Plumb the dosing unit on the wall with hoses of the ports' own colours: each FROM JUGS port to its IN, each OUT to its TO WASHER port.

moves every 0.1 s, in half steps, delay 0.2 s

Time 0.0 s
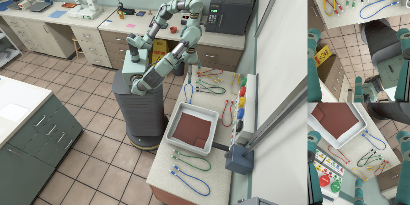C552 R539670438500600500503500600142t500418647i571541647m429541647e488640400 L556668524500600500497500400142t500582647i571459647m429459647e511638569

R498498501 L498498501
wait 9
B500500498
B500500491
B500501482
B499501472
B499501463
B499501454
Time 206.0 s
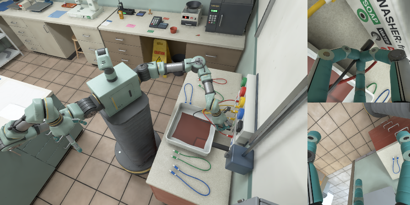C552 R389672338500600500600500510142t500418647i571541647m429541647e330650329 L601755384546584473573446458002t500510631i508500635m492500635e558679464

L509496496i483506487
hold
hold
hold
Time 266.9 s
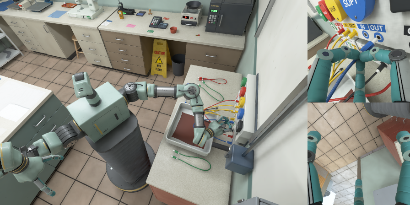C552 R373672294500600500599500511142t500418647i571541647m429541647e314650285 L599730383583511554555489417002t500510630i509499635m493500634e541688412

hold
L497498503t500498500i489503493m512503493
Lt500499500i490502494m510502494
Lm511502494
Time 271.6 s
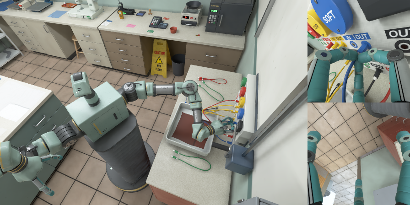C552 R372672294501600500599499511142t500418647i571541647m429541647e315650284 L605729380594509533534499406002t500507629i509494634m492495634e541689420

Lt500499499i486509490
Li485509490m515509490
Lt500498499i484509489m516509489
Lt500498498i483510488m516510488
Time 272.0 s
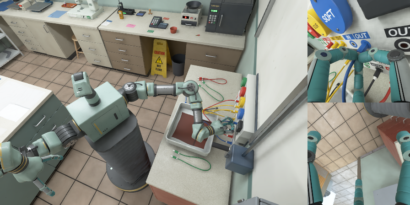C552 R373672294500600500599500511142t500418647i571541647m429541647e315650284 L605730380594509534534499406002t500508630i509495635m492496635e541690421

Lm517510487
L504500499t500498498
L499500502m517509488
L494500505
L490500505
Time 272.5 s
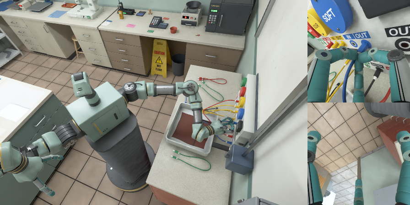C552 R373672294500600500599500511142t500418647i571541647m429541647e315650284 L605730380594509534534499406002t500508629i509496635m493497635e541690421

L488500505t500497498i483508487
hold
Lt500496497i483507487m516507487
hold
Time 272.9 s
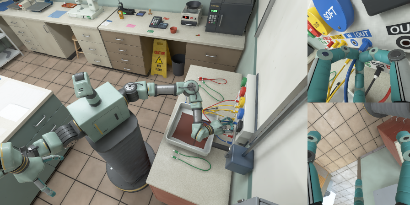C552 R374672294500600500599500511142t500418647i571541647m429541647e315650285 L604730381594509533534499406001t500509630i509498635m493499635e541690422

Lt500495497
hold
L498496501500500500500i483506487
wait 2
Lm517506487
Lm516506488
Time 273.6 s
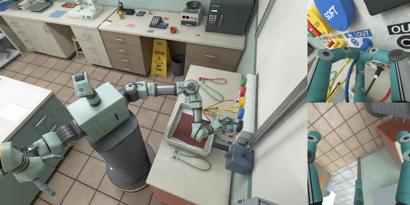C552 R373672294500600500599500511142t500418647i571541647m429541647e314650285 L604730381594509534534499406001t500510631i509499635m493500635e541690423

L495498503t500499498i489503491m510502491
L493500502t500506501i501496496m498496496
Lt500511502i509492497m490491497
Li510491498m489490498
Li509491499m490491500
L497496503499500502500i504496500m496496501
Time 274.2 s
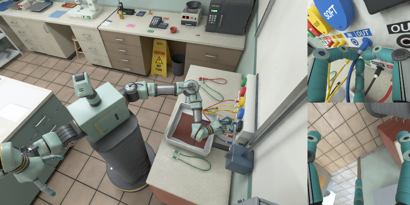C552 R374672294500600500599500511142t500418647i571541647m429541647e314650285 L604730381594509533534499406014t500518632i513494632m488495632e541690423

Li501499501
hold
L501498502
L501498502
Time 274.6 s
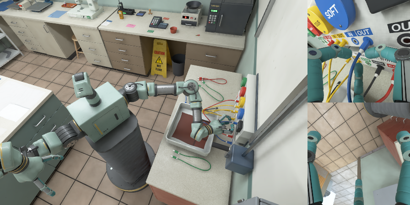C552 R373672294500600500599500511142t500418647i571541647m429541647e314650285 L603730381594510533534499406027t500521633i519489633m481489633e541690423

hold
L500496500
hold
L496496499
L488492497
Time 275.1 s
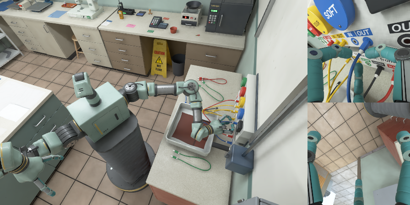C552 R373672294500600500599500511142t500418647i571541647m429541647e314650285 L604730381594510533534499406027t500521633i519489633m482489633e541690423

L478488496
L466480494
L456472493
L445462494
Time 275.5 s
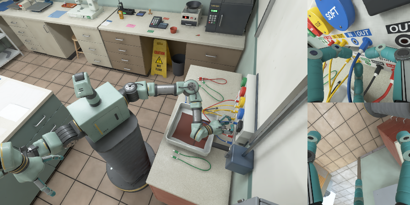C552 R373672294500600500599500511142t500418647i571541647m429541647e314650285 L602729380594510533534499406027t500521633i519489633m482489633e541690423

L439454495
L442456498m501500500
L455464497
L471478500
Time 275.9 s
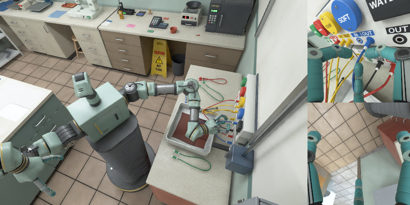C552 R373672294500600500599500511142t500418647i571541647m429541647e314650285 L594724379594510533534499406027t500521633i519489633m481489633e541689424

hold
L494494500
hold
hold
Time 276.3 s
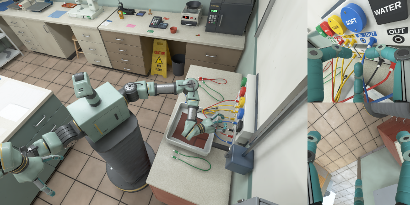C552 R373672294500600500599500511142t500418647i571541647m429541647e314650285 L589721379594510533534499406026t500521633i519489633m482489633e541689425

hold
hold
L498490514492500500500
L500480527482502499500
L503464553462502501500
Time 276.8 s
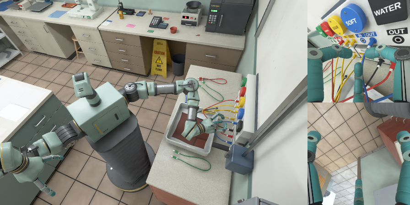C552 R373672294500600500599500511142t500418647i571541647m429541647e314650285 L589720379594510533534499406026t500521633i519489633m482489633e541688424

L507452577443502502500
L512446601419500505500
L516448617404498507500
L517458628395494509500
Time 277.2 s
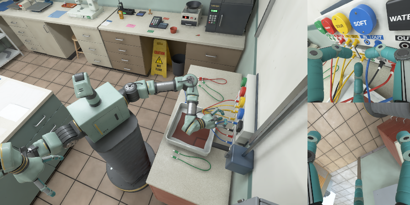C552 R373672294500600500599500511142t500418647i571541647m429541647e314650285 L590717385594515531533484407026t500521633i519489633m482489633e540687435

L517470634392492512500
L518482637391486516500
L518490637392482520500
L518500630393476523500
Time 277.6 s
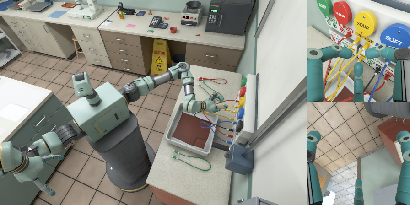C552 R373672294500600500599500511142t500418647i571541647m429541647e314650285 L593710404592534520537439430026t500521633i519489633m482489633e530686463

L516512623396472528500e406544600
L513536604397468530500e422544573
L511562584400464535500e439544551
L509592561403458540500
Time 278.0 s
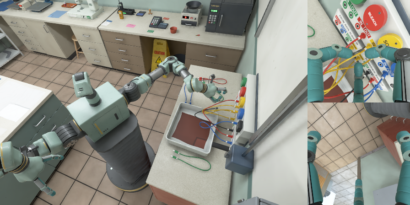C552 R373672294500600500599500511142t500418647i571541647m429541647e315650285 L596710423586550507550418472026t500521633i519489633m482489633e514691485

L508612544408454544500
L507624533411450549500
L504630530416448551500e490516505
L504632530422448554500e501512498
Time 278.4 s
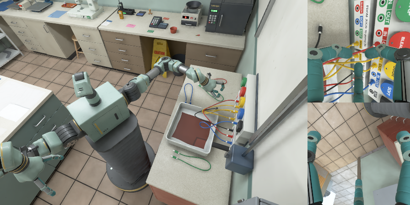C552 R374672294500600500599500511142t500418647i571541647m429541647e315650285 L598724437573567489566434535026t500521633i519489633m482489633e505697492

L504632530430450553500e509510492
L505630526442456548500e517504486
L503622524455462539500e522504481
L501602517471474527500e525504480
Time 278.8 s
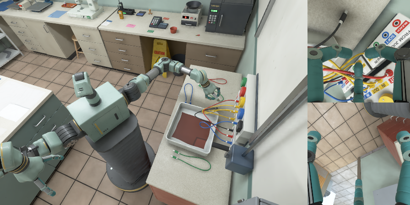C552 R374672294500600500599500511142t500418647i571541647m429541647e315650285 L598746441557578474563479575026t500521633i519489633m482489633e504699492

L500580513483484516500
L498554508
L496534505
hold
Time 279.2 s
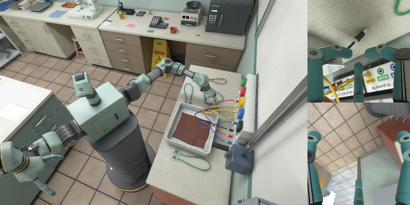C552 R374672294500600500599500511142t500418647i571541647m429541647e315650285 L599765444547582467550506586026t500521633i519489633m482489633e508699490

hold
hold
hold
hold
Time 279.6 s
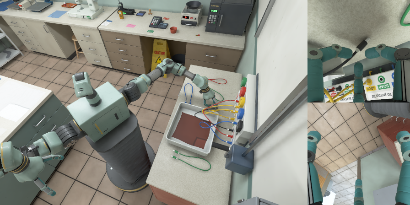C552 R374672294500600500599500511142t500418647i571541647m429541647e315650285 L599769444547582466549508587026t500521633i519489633m482489633e509700489

L498496499
L499496498
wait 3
L500502494496502507500e522480483
L506508487490504512500
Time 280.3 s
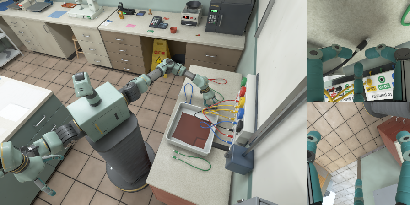C552 R374672294500600500599500511142t500418647i571541647m429541647e315650285 L599769444547582466549507587026t500521633i519489633m482489633e509699489

L511516478487506517500e551466454
L516520473485508516500e561466443
L516518473488506513500
L513514479
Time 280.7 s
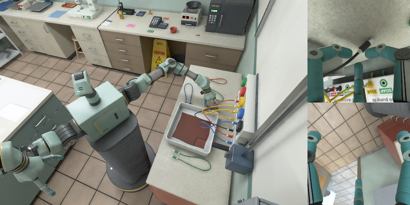C552 R374672294500600500599500511142t500418647i571541647m429541647e315650284 L600772441540583461551515585026t500521633i519489633m482489633e513696485

L506508487
hold
hold
hold
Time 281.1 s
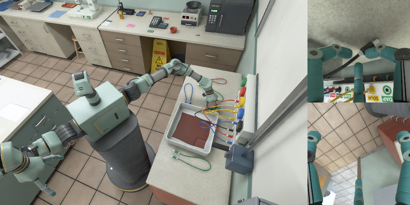C552 R374672294500600500599500511142t500418647i571541647m429541647e314650284 L602774438536583457552521583026t500521633i519489633m482489633e520692478

L496496499
hold
hold
hold
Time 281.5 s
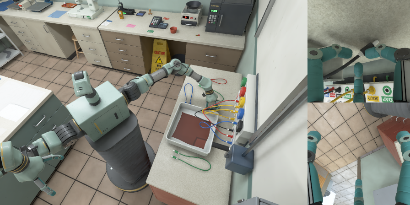C552 R374672294500600500599500511142t500418647i571541647m429541647e314650284 L602775438536583457551521583026t500521633i519489633m482489633e520692478

hold
hold
L496496501
hold
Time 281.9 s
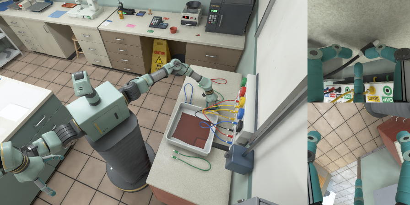C552 R374672294500600500599500511142t500418647i571541647m429541647e314650284 L602775438536583457552521583026t500521633i519489633m482489633e520692478

hold
hold
L496496499t500495500i495503500m504503500
L497498497
L495498494t500495500i495503500m504503500
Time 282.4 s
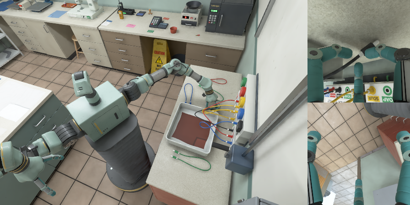C552 R374672294500600500599500511142t500418647i571541647m429541647e314650284 L602775438536583457551521583026t500521633i519489633m482489633e520692478

Lt500496500i495503500m505503500
L497498497t500496500i495503500m505503500
Lt500496500i495503500m505503500
Lt500496500i495503500m505503500
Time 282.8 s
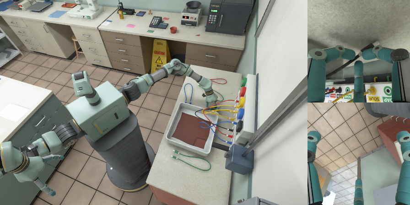C552 R374672294500600500599500511142t500418647i571541647m429541647e314650284 L602775437536583457551521583014t500515633i513493633m487492633e520692478

Lt500495500i495503500m505503500
L498494501t500495500i495503499m505503499
L496490505t500495500i493503499m506503499
L495480511t500495500i493503498m505502498e492498514
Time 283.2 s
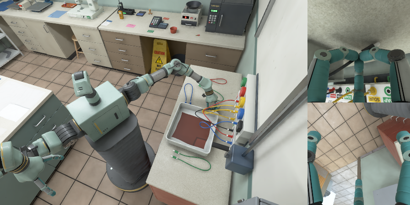C552 R374672294500600500599500511142t500418647i571541647m429541647e314650284 L602775437536583457552521583003t500510633i509496634m491496634e520692477

L492470514t500494499i497501497m503500497e486498521
L491460518t500493499m503500497e480496525
L492452519t500496497i492504495m508503495
L493454517t500495495i488507492m512507492
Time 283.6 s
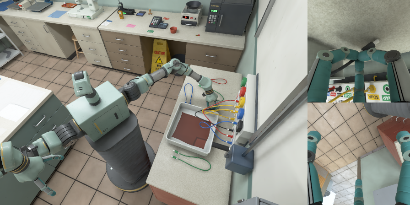C552 R374672294500600500599500511142t500418647i571541647m429541647e314649284 L601773438536583457552521583000t500506634i508496636m491496636e519692479

L494462513t500493492i484509488m515509488
L496476507t500491492i484509487m516508487
hold
Lm516507488
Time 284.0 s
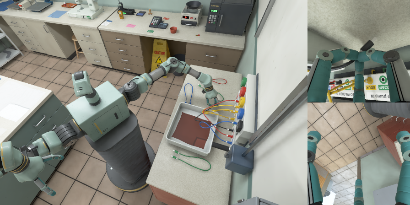C552 R374672294500600500599500511142t500418647i571541647m429541647e314650284 L601767441536583457552521583000t500505634i508497635m492497635e516692483

hold
hold
L490492507
L478486517
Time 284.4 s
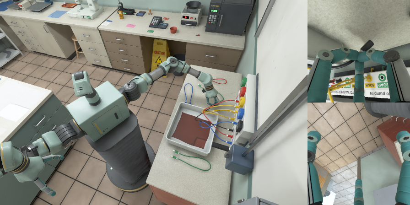C552 R374672294500600500599500511142t500418647i571541647m429541647e314650284 L601766441536583457551521583000t500505634i508497635m492497635e515692483

L462474531
L445462540500502500500
L424442545500504500500
L409424542500506500500
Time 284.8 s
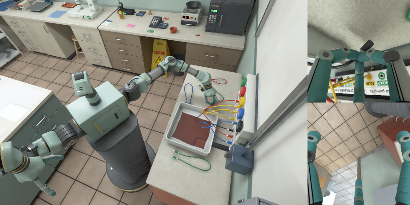C552 R374672294500600500599500511142t500418647i571541647m429541647e314650284 L598764443536583457551521583000t500505634i508497635m492497635e512692486

L397404530500508500500
L394390513500510500500
L395384490504516501500
L401388467510522503500e452466528
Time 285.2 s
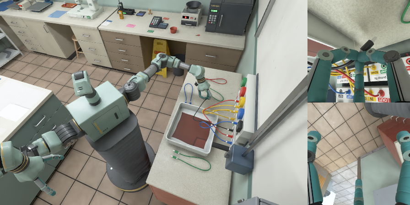C552 R374672294500600500599500511142t500418647i571541647m429541647e314650284 L583752450535583456554521582000t500505634i508497635m492497635e499692497

L413404441520532504500e488458505
L428420418532542505500e530456484
L450440394544554507500e578456454
L468454374555564506500e624466420
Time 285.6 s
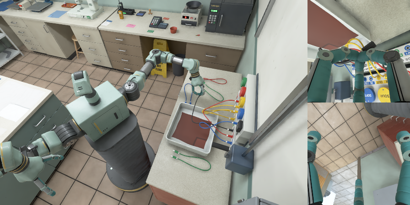C552 R373672294500600500599500511142t500418647i571541647m429541647e315650284 L568735445528586458563516576000t500505634i508497635m492497635e489687503

L489464361564570502500e652488388
L502466357568574495500e665514357
L511466355570574487500
L517468357569576478500
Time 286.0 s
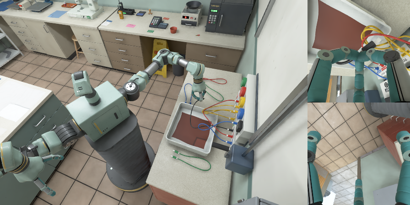C552 R374672294500600500599500511142t500418647i571541647m429541647e315650284 L563728426515597478586499552000t500505634i508497635m492497635e504681493

L523470359567576470500
L529476358563576462500
Re502500499 L537486361559576457500e570502333
L543496367553574453500e552494353
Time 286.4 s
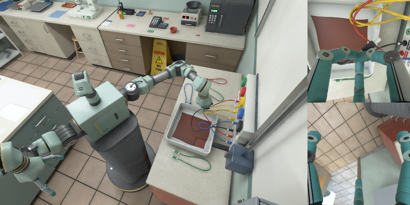C552 R374672294500600500599500511142t500418647i571541647m429541647e315650284 L566724404522597508597477508000t500505634i508497635m492497635e529687466

L552508378547568453500e533508374
L562516389538560455500
L567524407529548465500
L566524424519536472500
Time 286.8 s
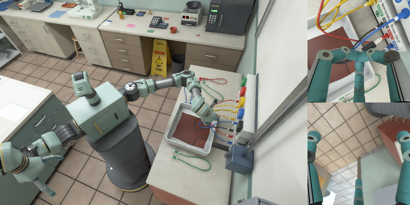C552 R373672294500600500599500511142t500418647i571541647m429541647e314650284 L575724382551583521583459461000t500505634i508497635m492497635e538687442

L561522447511524482500
L552516465
L537510482502506494500
L524504490
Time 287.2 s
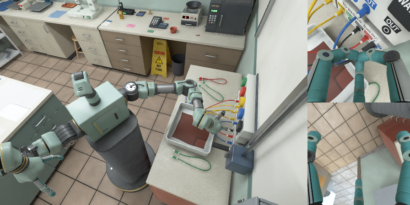C552 R373672294500600500599500511142t500418647i571541647m429541647e314650284 L586727370566573518567454441000t500505634i508497635m492497635e540695429

hold
hold
hold
hold
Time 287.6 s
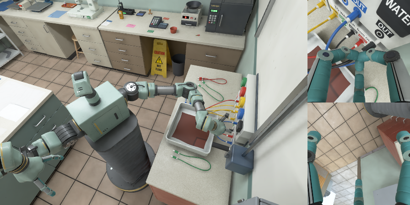C552 R373672294500600500599500511142t500418647i571541647m429541647e314650284 L590728368568571517565453440000t500505634i508497635m492497635e540698426

hold
hold
L499498504
hold
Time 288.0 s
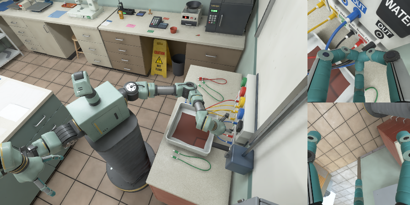C552 R373672294500600500599500511142t500418647i571541647m429541647e314650284 L590728368568571517565453440000t500505634i508497635m492497635e540698426

L501498504
L499498504
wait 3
L501502502504502495500
L505506506508504488500
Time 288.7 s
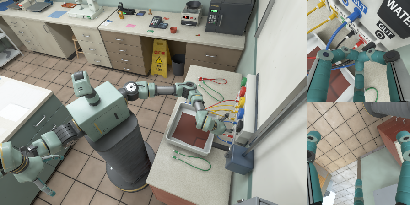C552 R373672294500600500599500511142t500418647i571541647m429541647e314650284 L590729368568571517565453440000t500505634i508497635m492497635e540698427

L510514509515508477500
L512520510519512470500
L514518510520512468500
L510516509516510473500
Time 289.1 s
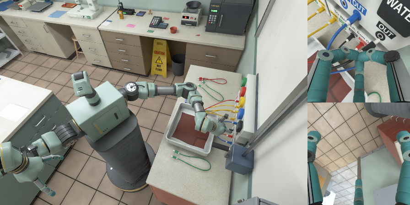C552 R373672294500600500599500511142t500418647i571541647m429541647e314650284 L592730369573565519560451436000t500505634i508497635m492497635e540700427

hold
hold
L499498502501502496500
hold
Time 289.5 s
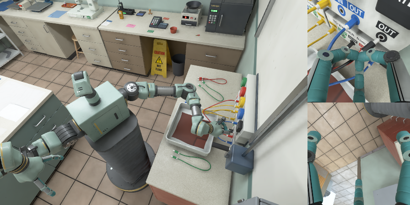C552 R373672294500600500599500511142t500418647i571541647m429541647e314650284 L594732370582553520549450429000t500505634i508497635m492497635e539703428

hold
hold
hold
hold
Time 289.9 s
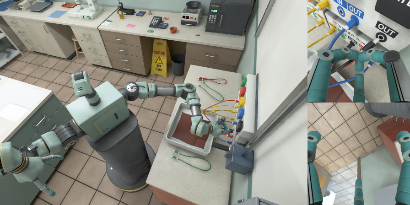C552 R373672294500600500599500511142t500418647i571541647m429541647e314650284 L594732370583552519548449429000t500505634i508497635m492497635e539704429

L498494501499500502500
L496492501
L496490501501500502500
L494490500
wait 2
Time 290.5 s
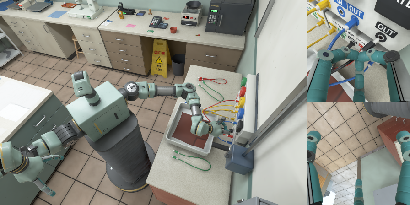C552 R373672294500600500599500511142t500418647i571541647m429541647e314650284 L594732370583553519549450429000t500505634i508497635m492497635e539703429

hold
hold
L502496501
L505496497
L509496496
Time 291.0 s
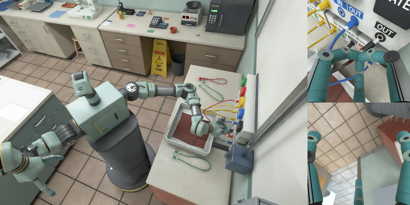C552 R373672294500600500599500511142t500418647i571541647m429541647e314650284 L593731369582553520549450428000t500505634i508497635m492497635e539703428

L510496495
L509496496
L507494496
L504492495
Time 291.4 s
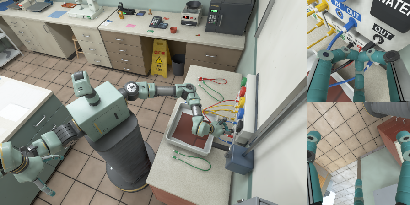C552 R373672294500600500599500511142t500418647i571541647m429541647e314650284 L595731369582553520549451428000t500505634i508497635m492497635e539703427

L500488494
L498486491
L498486491
L499486489
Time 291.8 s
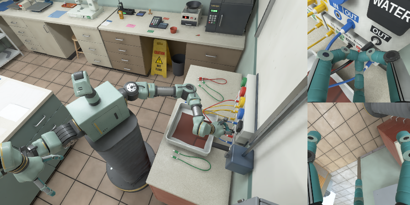C552 R373672294500600500599500511142t500418647i571541647m429541647e314650284 L595731368582553520549451428000t500505634i507497635m492497635e539703426

L499486489
L498486491
L500488494
hold
